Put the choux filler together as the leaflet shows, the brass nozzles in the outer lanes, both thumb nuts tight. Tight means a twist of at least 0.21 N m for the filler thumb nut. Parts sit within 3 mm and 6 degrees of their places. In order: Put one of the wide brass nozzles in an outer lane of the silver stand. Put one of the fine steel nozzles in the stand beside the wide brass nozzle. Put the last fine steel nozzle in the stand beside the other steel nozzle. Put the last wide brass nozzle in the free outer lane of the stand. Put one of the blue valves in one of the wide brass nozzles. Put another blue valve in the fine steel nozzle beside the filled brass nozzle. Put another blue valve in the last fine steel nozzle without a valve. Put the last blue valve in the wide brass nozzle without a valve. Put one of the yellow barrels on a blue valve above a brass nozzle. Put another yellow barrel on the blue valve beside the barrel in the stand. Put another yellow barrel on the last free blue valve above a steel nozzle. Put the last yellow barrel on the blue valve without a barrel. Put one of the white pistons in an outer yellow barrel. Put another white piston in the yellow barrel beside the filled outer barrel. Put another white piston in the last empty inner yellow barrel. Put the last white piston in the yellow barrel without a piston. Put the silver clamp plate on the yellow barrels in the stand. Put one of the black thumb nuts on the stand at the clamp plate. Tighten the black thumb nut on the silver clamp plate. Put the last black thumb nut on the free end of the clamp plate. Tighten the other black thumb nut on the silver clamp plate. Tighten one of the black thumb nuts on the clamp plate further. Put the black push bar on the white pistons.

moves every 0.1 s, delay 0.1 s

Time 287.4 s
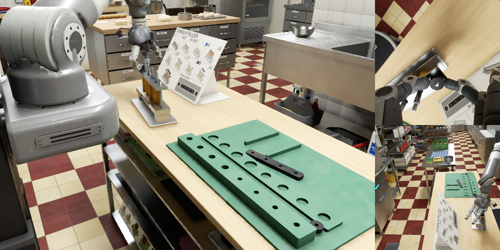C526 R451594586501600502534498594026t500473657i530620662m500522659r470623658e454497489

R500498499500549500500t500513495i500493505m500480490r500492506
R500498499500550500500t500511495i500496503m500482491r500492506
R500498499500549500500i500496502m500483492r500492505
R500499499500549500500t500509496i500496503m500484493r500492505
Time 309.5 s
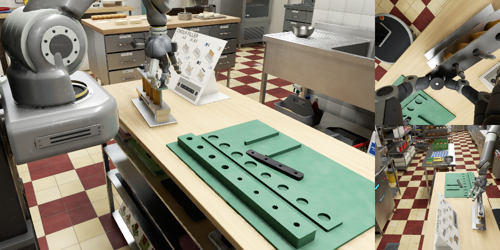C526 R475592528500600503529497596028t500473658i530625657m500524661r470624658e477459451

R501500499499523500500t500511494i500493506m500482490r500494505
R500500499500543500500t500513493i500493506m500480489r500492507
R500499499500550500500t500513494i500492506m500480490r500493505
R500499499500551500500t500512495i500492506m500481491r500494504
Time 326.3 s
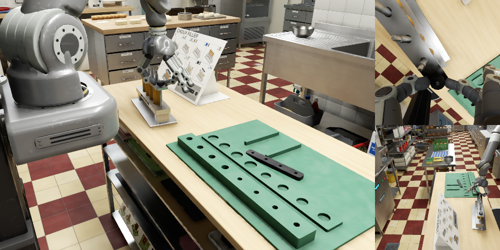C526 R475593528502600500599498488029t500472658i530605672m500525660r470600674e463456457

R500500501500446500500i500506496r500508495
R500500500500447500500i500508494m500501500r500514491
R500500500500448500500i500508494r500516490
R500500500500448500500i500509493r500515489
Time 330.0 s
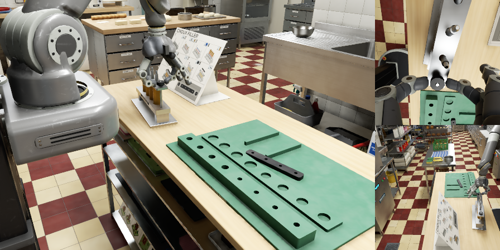C526 R475593529503600502578497563033t500470658i530603672m500526660r470604672e469457454

R501500500499450500500i500515489r500514490
R500500501500467501500i500511491r500511491
R500500500500488501500i500509493r500508493
hold
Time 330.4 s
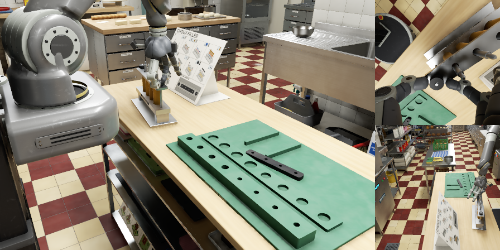C526 R475593529501600503528497596033t500470658i530621660m500527660r470621661e477459452

Rr500503497
Rt500503500m500498500
Rt500505500m500495500
R500500499500501500500t500505500
Rt500499500m500499500
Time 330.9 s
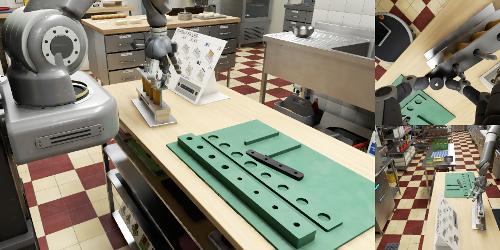C526 R475593529501600502528497596030t500472658i530625657m500525660r470624657e477460452

R500500500500502500500t500502499i500499501m500496498r500498502
R500500500500519500500t500507496i500496503m500487493r500495505
R500500500500540500500t500513493i500492507m500480489r500493506
R500499499500550500500r500492506
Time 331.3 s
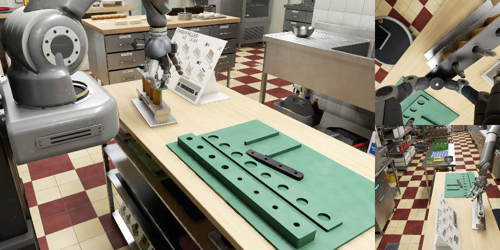C526 R475593528501600502540497591025t500474657i530623658m500522659r470623658e476459452

R500499499500551500500t500513495i500492506m500481491r500492506
R500499499500551500500t500511496i500492506m500483492r500492506
R500498499500553499500t500510496i500492505m500484493r500492505e485496505
R500499499500554499500t500509497i500492505m500485494r500492505
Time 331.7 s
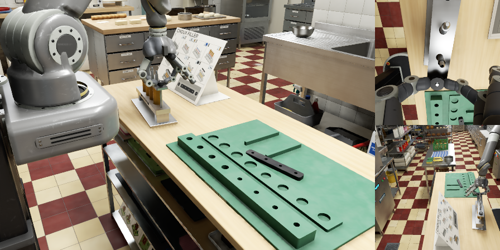C526 R475593528502600500593498535023t500475657i530613666m500521659r470614666e468457455

R500499499501554500500t500508496i500492505m500487494r500492505
R500499499501546500500t500507497i500492505m500488495r500492505
R500499499500525500500t500506497i500493504m500489495r500492505
R500499499500507500500r500494503
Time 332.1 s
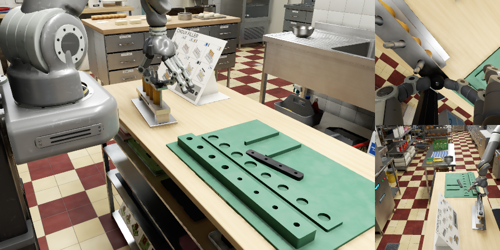C526 R475593528502600499591498458023t500475657i530604672m500522659r470604672e462456458

Rm500490496
Ri500498501
Rt500504498m500493497
R500500499500500500500t500501500i500501500m500498500r500501500
R500500499500494500500t500499500m500501500
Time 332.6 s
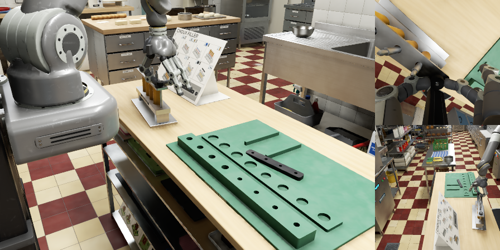C526 R475593528502600499588498452024t500475658i530599675m500522660r470598675e461456458

R500500500500473500500t500498500m500502500
R500500500500453500500t500496500m500503500
R500500500500446500500i500499500
R499500500500446500500m500502499
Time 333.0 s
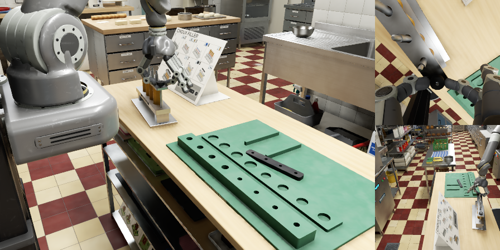C526 R475593528503600500599497490029t500472658i530601674m500524660r470599675e464456457

R499500501500447500500t500499500i500505496r500506497e519504493
R500499501500447500500i500514491m500501500r500514492
R501500500500448500500i500515490r500513492
R500500500500449500500i500514490r500510493
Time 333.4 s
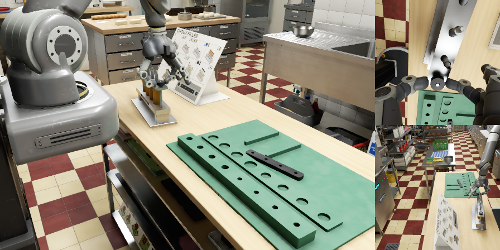C526 R475593528502600502574497567033t500470658i530605671m500526659r470605672e472458454

R500500500499463500500i500511491r500505496
R500500500499484500500i500509493r500507495
Rr500515488
Ri500504497r500513489
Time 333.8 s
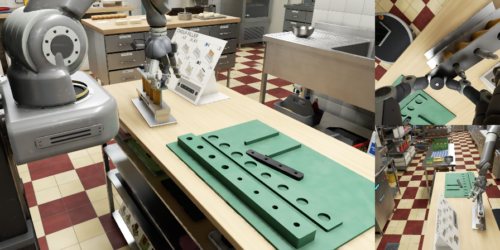C526 R475593528501600502528498596033t500470658i530620660m500526660r470612668e477459452

Rt500501500m500499500r500508493
Rt500505500m500495500r500504496
R500500500501500501500
Rt500505500m500495500
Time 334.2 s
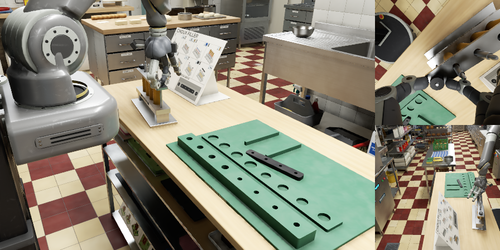C526 R475593528501600502528498596031t500471658i530624657m500525660r470621661e477459452

R501499500500501500500t500502499i500499501m500496498r500504497
R501500500500515500500t500507496i500494505m500486493r500501499
R500500500500536500500t500512493i500493506m500478488r500496503
R501500500500549500500i500492506m500481489r500492506
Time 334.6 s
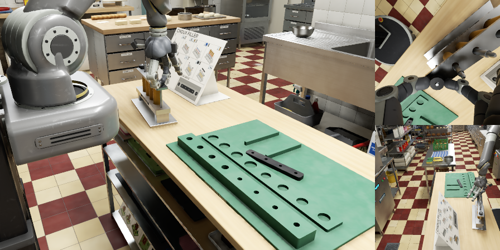C526 R475593529501600503538497593025t500474658i530623658m500522660r470622659e476459452

R501499499500553500500t500512495i500492506m500481491r500492506e486496505
R500499499500554500500t500510496i500492506m500483492r500492506
R500499499500554500500i500492505m500484493r500492505
R500499499500553500500t500508497i500492505m500486494r500492505
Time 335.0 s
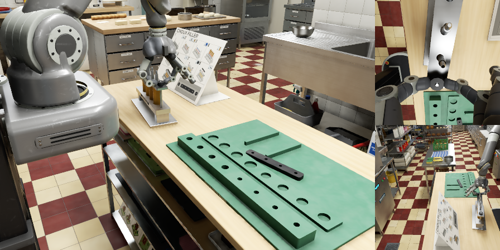C526 R475593528502600501593498537023t500475657i530613666m500521659r470613666e469457455

R500499499500553500500i500492505m500487494r500492505
R500499499500548500500t500507497i500492505m500488495r500492505
R500499499500528500500i500492505m500489495r500492504
R500499499500508500500t500506497i500493504
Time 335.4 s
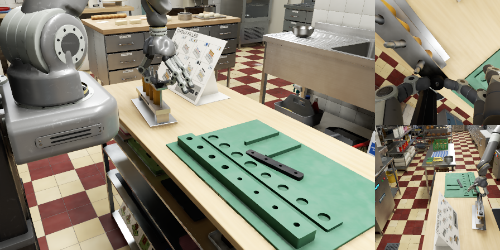C526 R475593528502600499591498459024t500474658i530604672m500521660r470604672e462456458

Rm500490495r500496502
Ri500498501r500496502
Rt500504498m500493497r500498501
R499500499500501500500t500501499i500501500m500498499r500500499
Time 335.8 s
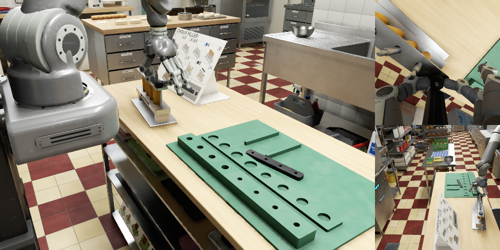C526 R475593528502600499588498452024t500474658i530597676m500522660r470596676e461456458

R499500499500496500500t500499500m500501500r500502499
R499500499501474500500t500498500m500502500
R500500500501454500500t500496500m500503500
R500499501500447500500e519502493
